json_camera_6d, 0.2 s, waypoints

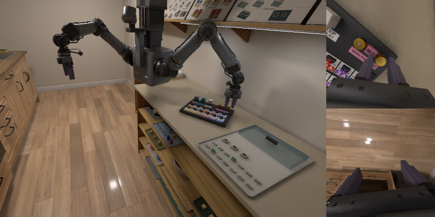R -595 -211 1049, -5 88 47, 66 38 -64, 94. L 465 -20 1160, -5 84 54, 100 7 -3, 36. Base. Camera 572, 5 -88 -47
{"right": {"position": [-0.595, -0.211, 1.049], "rotation": [0.747, -0.282, 0.602, 0.663, 0.381, -0.644], "gripper": 0.094}, "left": {"position": [0.465, -0.020, 1.160], "rotation": [0.063, -0.534, 0.843, 0.997, 0.072, -0.029], "gripper": 0.036}, "base": [0.000, 0.000, 0.000]}

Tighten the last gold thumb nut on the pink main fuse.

{"right": {"position": [-0.594, -0.211, 1.050], "rotation": [0.747, -0.283, 0.602, 0.663, 0.382, -0.644], "gripper": 0.094}, "left": {"position": [0.465, -0.019, 1.160], "rotation": [0.060, -0.470, 0.881, 0.997, 0.069, -0.031], "gripper": 0.036}, "base": [0.000, 0.000, 0.000]}
